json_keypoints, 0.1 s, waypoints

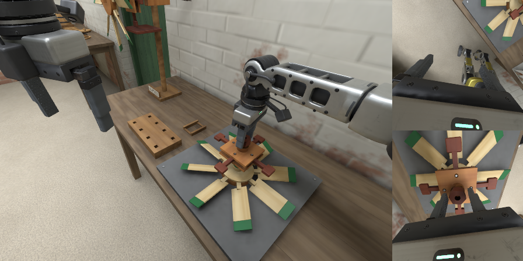R 539 24 183, 0 0 -100, -93 37 0, 47. L 278 294 376, 0 0 -100, 0 -100 0, 110. Base. Camera 120 29 538, 73 26 -63, 34 -94 0
{"right": {"points": [539.2, 23.2, 303.0, 570.7, 11.2, 183.0, 507.8, 35.9, 183.0]}, "left": {"points": [277.5, 293.9, 496.3, 277.5, 228.9, 376.3, 277.6, 358.9, 376.3]}, "base": [0.0, 0.0, 0.000]}

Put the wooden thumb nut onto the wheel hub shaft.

{"right": {"points": [539.5, 23.3, 303.1, 571.4, 11.0, 183.1, 507.8, 36.3, 183.2]}, "left": {"points": [277.4, 293.6, 496.2, 277.4, 228.6, 376.2, 277.5, 358.6, 376.3]}, "base": [0.6, 0.0, 0.000]}
